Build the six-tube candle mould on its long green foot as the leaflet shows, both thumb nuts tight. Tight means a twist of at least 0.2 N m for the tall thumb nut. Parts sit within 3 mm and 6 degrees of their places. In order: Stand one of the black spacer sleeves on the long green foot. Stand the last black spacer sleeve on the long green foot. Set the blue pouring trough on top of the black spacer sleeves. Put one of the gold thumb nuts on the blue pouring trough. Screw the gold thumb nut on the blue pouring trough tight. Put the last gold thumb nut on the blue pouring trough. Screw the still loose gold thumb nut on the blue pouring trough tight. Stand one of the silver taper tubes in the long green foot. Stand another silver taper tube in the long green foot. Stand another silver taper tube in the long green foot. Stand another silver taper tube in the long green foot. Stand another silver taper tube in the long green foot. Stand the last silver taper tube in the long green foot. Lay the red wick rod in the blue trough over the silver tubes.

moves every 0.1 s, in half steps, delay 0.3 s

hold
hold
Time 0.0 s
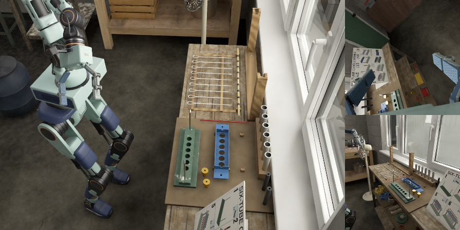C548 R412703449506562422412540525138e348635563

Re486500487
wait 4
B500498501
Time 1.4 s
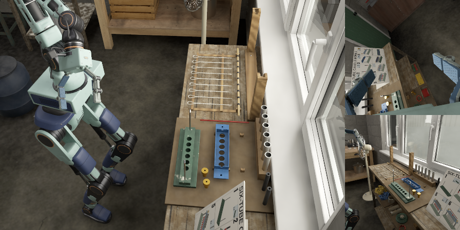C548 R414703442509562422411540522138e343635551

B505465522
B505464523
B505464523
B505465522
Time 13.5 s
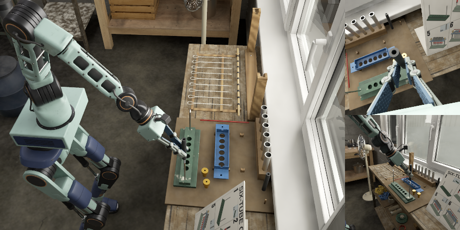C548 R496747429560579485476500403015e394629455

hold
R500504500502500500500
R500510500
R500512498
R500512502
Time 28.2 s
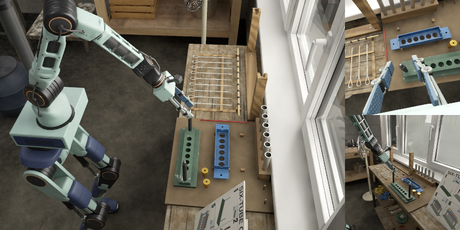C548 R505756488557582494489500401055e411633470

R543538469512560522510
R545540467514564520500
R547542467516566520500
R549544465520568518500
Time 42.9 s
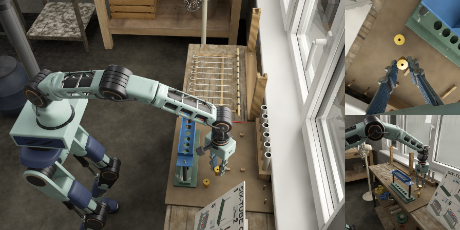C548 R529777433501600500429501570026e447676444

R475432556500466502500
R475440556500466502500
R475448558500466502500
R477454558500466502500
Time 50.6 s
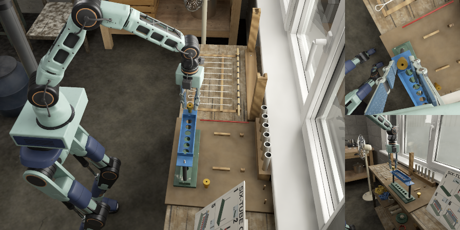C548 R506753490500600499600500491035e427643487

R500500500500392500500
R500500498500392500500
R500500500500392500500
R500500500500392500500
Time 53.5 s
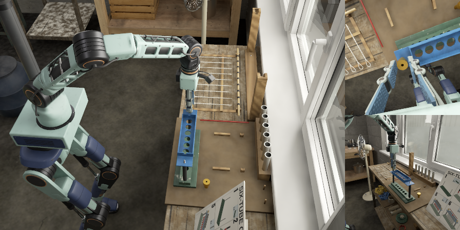C548 R506753490500600500480500402027e433652452

R498500500500524500500
R500500500500568500500
R500500500500598500500
R500500500500606500500e494484526
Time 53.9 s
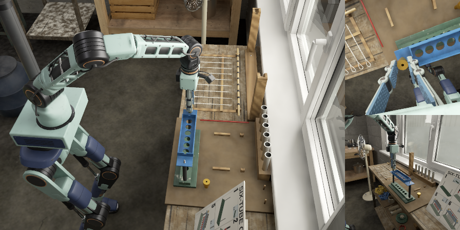C548 R506753490500600500473500404026e433652452

R500500500500608500500
R500500500500608500500
R500500500500608500500
R500500502500608500500
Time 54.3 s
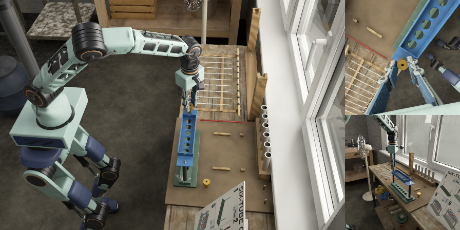C548 R506753490500600500413500451026e431648458

R502500502500608500500
R502500502500608500500
R502500500500608500500
R502500500500608500500
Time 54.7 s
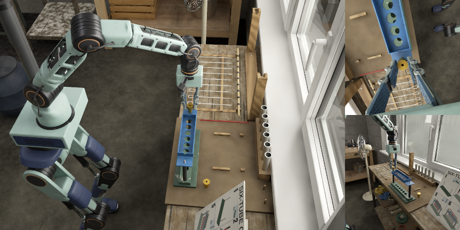C548 R506753490500600500405500530026e430645465

R502500500500610500500
R504500500500610500500
R504500500500608500500e496498520
R504500500502608500500
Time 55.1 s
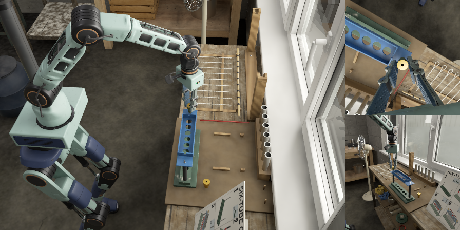C548 R505753490500600500457500590026e429644472

R504500500502592498500
R504498498500564498500
R504498498500542498500
R504498498500536500500
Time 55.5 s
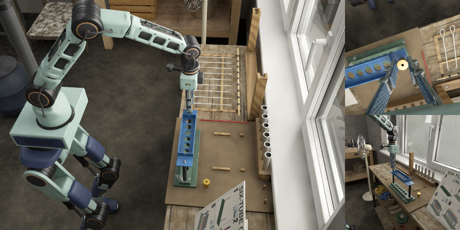C548 R505753490500600500533500594026e428643476

R504498498500536500500
R504498498500534498500
R504498498498550498500
R504500498500580500500
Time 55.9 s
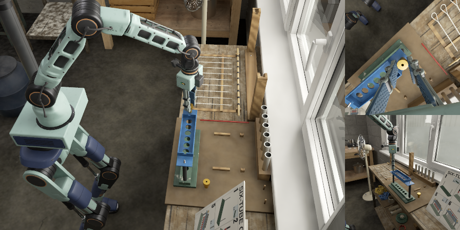C548 R505753490499600500560500580026e428643479

R504500498500602500500
R502500498500606500500
R502500498498608500500
R502500498498610500500
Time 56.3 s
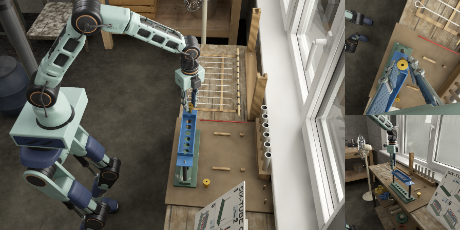C548 R505753490500600501593500536026e428643483

R502500498500610500500
R502500498500608500500
R502500498500608500500
R502500498500610500500
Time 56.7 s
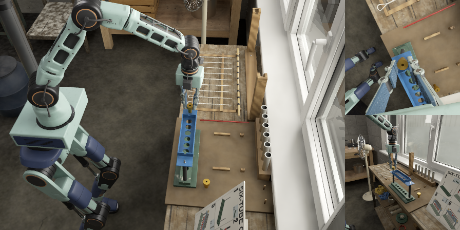C548 R506753490500600500590500456026e427643489

R502500498500584500514
R502500498500540500509
hold
hold
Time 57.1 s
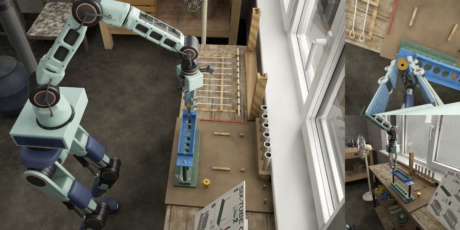C548 R506753490501600500535500406027e426643494

R498500500498474502500
R498500500498430500500e502496476
R500500500500402500500
R500500500500394500500
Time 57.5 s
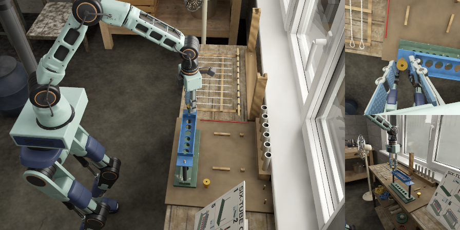C548 R506753490500600500538499408035e427644494

R500500502500392500500
R500500500500392500500
R500500498500392500500
R500500500500392500500
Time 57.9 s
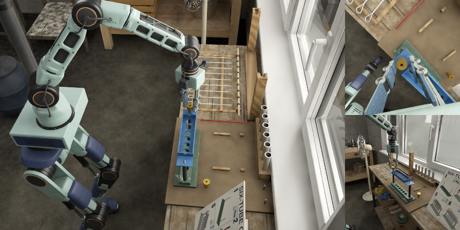C548 R506753490500600500592500461035e427643488

R500500500500392500500
R500498500500394500500
R500500500500394500500
R500500500500392500500
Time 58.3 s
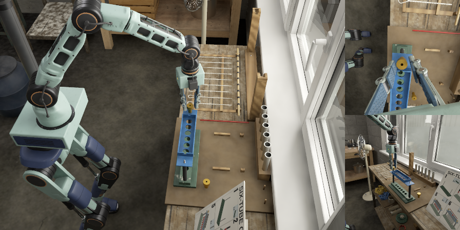C548 R506753490500600500591500542035e428643482

R498500500500392500500
R498500500500392500500
R500502500500392500500
R500502500500392500500e503506468
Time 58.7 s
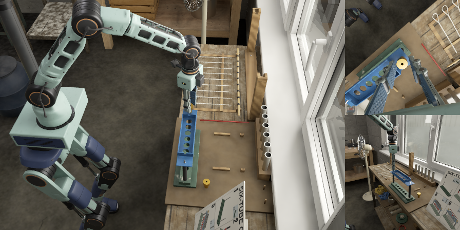C548 R506753490500600500532500595035e428643477

R500500500500392500500
R500500500500392500500
R500500500500394498500
R500500500500392500500
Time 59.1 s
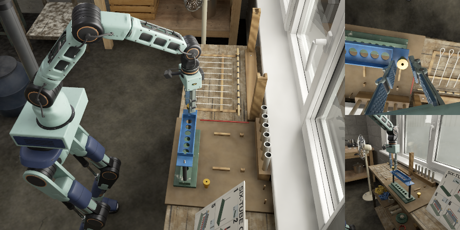C548 R506753490500600500452500588035e429644470

R500500500500392500500
R500500500500392500500
R498500500500392500500
R500500500500392500500e507514466
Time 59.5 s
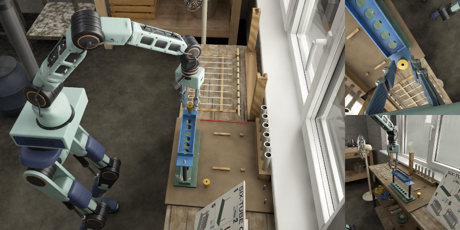C548 R506753490500600500403500524035e430646465

R500500500500392500500
R500502500500392500500
R500502500500394498500
R500500500500392498500
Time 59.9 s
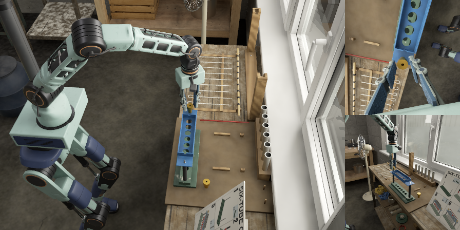C548 R506753490500600500416500445035e432649458

R500498500500418500500
R500500500500460500500
hold
hold
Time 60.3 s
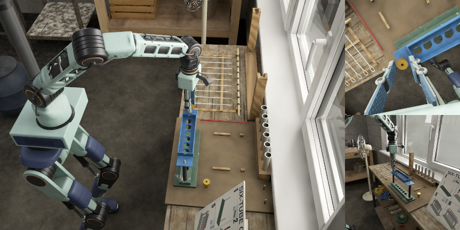C548 R506753490500600500476500403035e433652452

hold
R500500500500500500478
hold
hold
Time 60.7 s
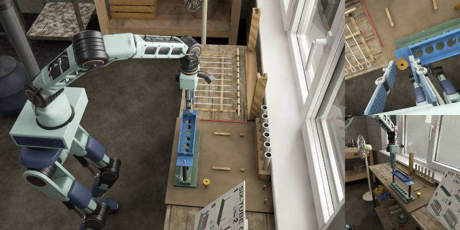C548 R506753490501600500480500402035e433652451

hold
R500500500500526500500
R500500500500570500500
R500500500500598500500e496488524
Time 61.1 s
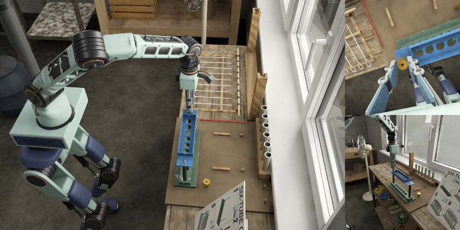C548 R506753490501600500480500402026e433652451

R500500500500608502500
R500500500500608500500
R500500500500608500500
R500500500500608500500
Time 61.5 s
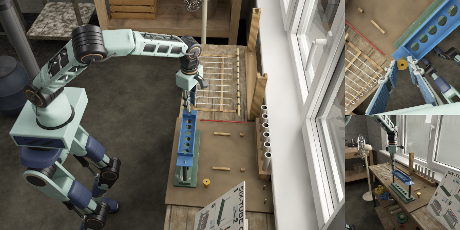C548 R506753490500600500425500434026e432650456

R502500500500608500500
R502500500500608500500
R502500500500608500500
R502500500500608500500
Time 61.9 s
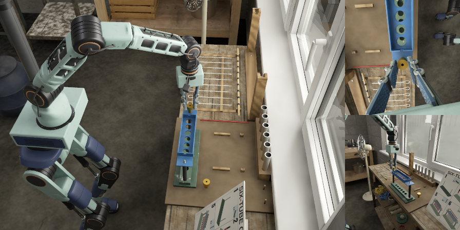C548 R506753490501600500401501510026e430646463

R502500500500610502500
R502500500500608500500
R502500500500608500500
R502500500500608500500
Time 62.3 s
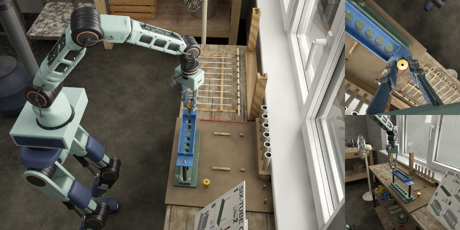C548 R506753490500600500440500580026e429644470

R502500500500608500500
R502500500500608498500
R502500498500608498500e496496518
R502500498500608500500
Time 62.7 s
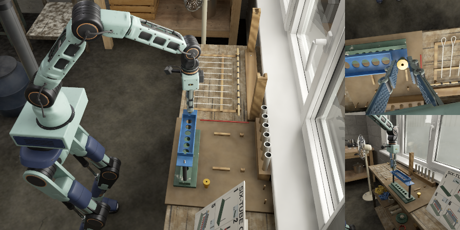C548 R505753490500600500517500599026e428643476

R502500498502608500500
R502500498500608500500
R502500498500608500500
R502500498500608500500
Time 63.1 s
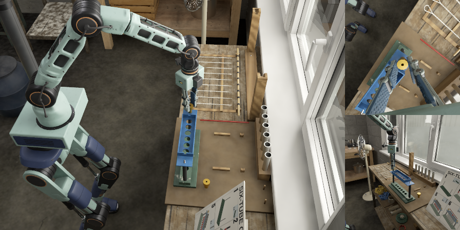C548 R505754490500600500584500554026e428643481

R502500498500610500500
R502500498498608500500
R502500498498608500500
R502500498500608500500
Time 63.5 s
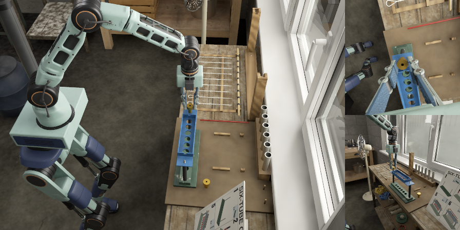C548 R505754490500600501597500475026e427643487

R502500498500608500500
R502500498500582500515
R502500498500540500509
hold
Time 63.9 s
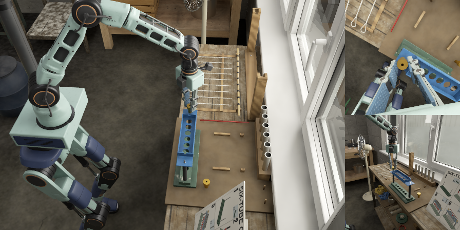C548 R505754490500600500548500412026e427643493

hold
R498502500500474500500
R498502500500432500500
R500500500498402500500
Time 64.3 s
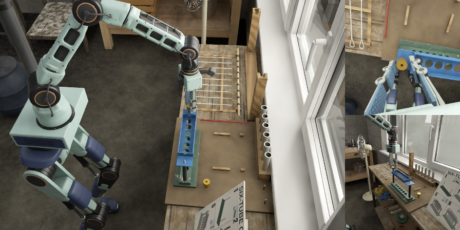C548 R506753490501600500531500405035e427644494

R500500500498392500500
R500500502500392500500
R500500500500392500500
R500498500500392500500
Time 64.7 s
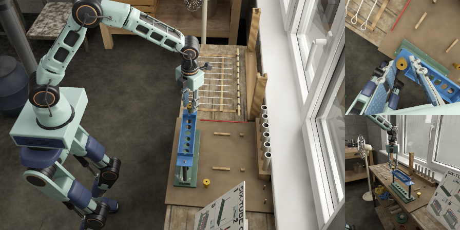C548 R506754490500600499582499443035e427643490

R500498500500390500500e503498466
R500500500500392500500
R500500500500394500500
R500502500500392500500
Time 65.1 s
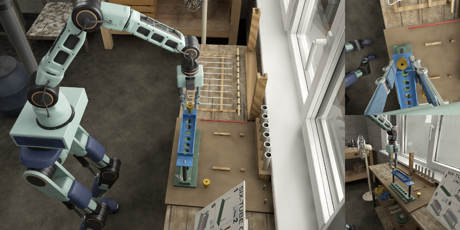C548 R506753490500600500597500522035e428643484

R500500500500392500500
R500500500500392500500
R500500500500390500500
R500502500500392500500
